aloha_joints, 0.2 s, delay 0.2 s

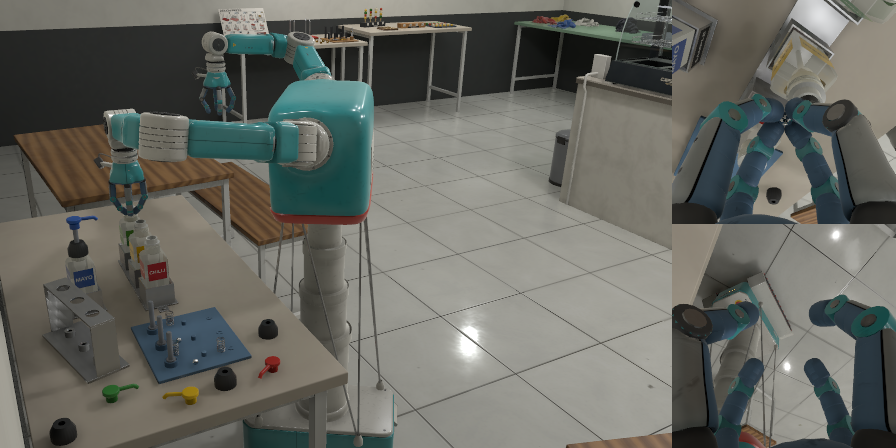R joints 84 94 -69 108 -73 94 13, 399 -423 297, -1 0 -100, -93 -36 1, 49, tips 0 -31 123, 31 0 123, 0 31 123, -31 0 123. L joints 90 65 -84 105 -80 82 -11, 457 253 205, 0 1 -100, 36 -93 -1, 6, tips 0 11 124, 10 0 123, 0 -9 123, -10 0 123. Torso joints 442. Base. Camera -155 1731 825, 7 -92 -39, -100 -8 2
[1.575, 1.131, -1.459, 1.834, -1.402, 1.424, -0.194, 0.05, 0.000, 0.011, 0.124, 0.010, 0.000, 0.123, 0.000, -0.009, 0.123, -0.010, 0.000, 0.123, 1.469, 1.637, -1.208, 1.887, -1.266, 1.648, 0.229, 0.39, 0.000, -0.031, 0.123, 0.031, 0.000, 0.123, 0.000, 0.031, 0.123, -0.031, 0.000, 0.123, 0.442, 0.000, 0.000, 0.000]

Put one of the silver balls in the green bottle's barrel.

[1.649, 0.857, -1.453, 1.605, -1.378, 1.460, -0.135, 0.00, 0.000, -0.001, 0.118, -0.006, 0.000, 0.115, 0.000, 0.007, 0.114, 0.005, 0.000, 0.115, 1.469, 1.638, -1.208, 1.888, -1.265, 1.648, 0.229, 0.39, 0.000, -0.031, 0.123, 0.031, 0.000, 0.123, 0.000, 0.031, 0.123, -0.031, 0.000, 0.123, 0.442, 0.000, 0.000, 0.000]
